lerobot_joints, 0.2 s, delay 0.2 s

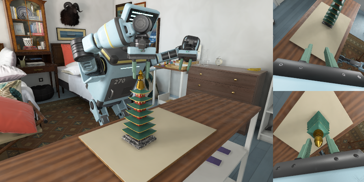R joints 147 35 -93 69 -74 110 65, 579 -277 325, 0 -1 -100, -48 -88 1, 44. L joints 144 49 -91 103 -60 62 -15, 533 122 313, 23 -63 -74, -94 -35 0, 37. Torso joints 363. Base. Camera 1113 -774 477, -72 64 -29, 66 75 2
{"right_j1.pos": 147.2, "right_j2.pos": 35.3, "right_j3.pos": -93.1, "right_j4.pos": 69.1, "right_j5.pos": -73.9, "right_j6.pos": 109.7, "right_j7.pos": 64.7, "right_grip.pos": 40, "left_j1.pos": 144.0, "left_j2.pos": 48.8, "left_j3.pos": -91.1, "left_j4.pos": 102.6, "left_j5.pos": -60.4, "left_j6.pos": 62.0, "left_j7.pos": -15.1, "left_grip.pos": 34, "t1.pos": 362.9, "forward.pos": 0.0, "left.pos": 0.0, "turn_left.pos": 0.0}

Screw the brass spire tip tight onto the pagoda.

{"right_j1.pos": 147.6, "right_j2.pos": 35.3, "right_j3.pos": -93.6, "right_j4.pos": 68.9, "right_j5.pos": -73.5, "right_j6.pos": 109.7, "right_j7.pos": 37.3, "right_grip.pos": 31, "left_j1.pos": 144.2, "left_j2.pos": 48.8, "left_j3.pos": -91.0, "left_j4.pos": 102.5, "left_j5.pos": -60.3, "left_j6.pos": 62.2, "left_j7.pos": -15.1, "left_grip.pos": 34, "t1.pos": 361.7, "forward.pos": 0.0, "left.pos": 0.0, "turn_left.pos": 0.0}
